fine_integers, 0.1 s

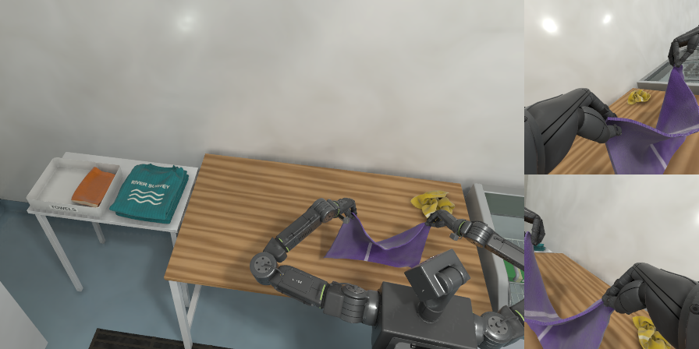R 510 -67 333, 15 52 -84, 85 36 38, 0, tips 11 37 104, 18 39 105, 3 43 107, -11 38 103, -23 40 92. L 485 219 333, 13 -48 -87, -89 32 -31, 0, tips 12 -31 105, 18 -41 105, 2 -43 106, -11 -39 102, -24 -40 92. Base. Camera -635 396 1651, 68 12 -72, 20 -98 3
51017,-6694,33346,-14819,-24684,-8252,0,1130,3677,10407,1751,3933,10456,263,4255,10736,-1061,3842,10251,-2327,3988,9180,48505,21855,33321,15817,-24248,7270,0,1203,-3074,10467,1783,-4142,10529,185,-4291,10650,-1105,-3853,10197,-2354,-4025,9200,0,0,0

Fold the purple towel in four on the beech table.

51007,-6692,33347,-14818,-24685,-8257,0,1726,6627,8613,1563,2411,9646,460,2833,9920,-1059,3868,10247,-2331,4057,9178,48519,21863,33323,15821,-24245,7262,0,1662,-6413,8633,1531,-2256,9566,388,-3093,9966,-1091,-3906,10173,-2344,-4092,9200,-4,6,-3
